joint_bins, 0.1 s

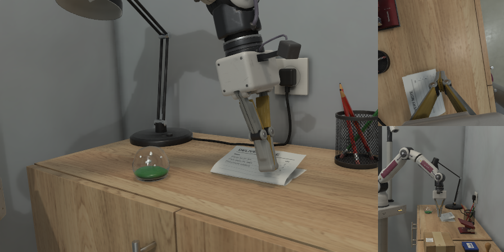R joints -13 39 87 -14 48 64, 619 90 905, 16 -14 -98, -68 -73 0, 0. Camera 453 -524 1090, 6 98 -19, 100 -7 -5

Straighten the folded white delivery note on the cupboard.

127 131 125 128 128 127 0
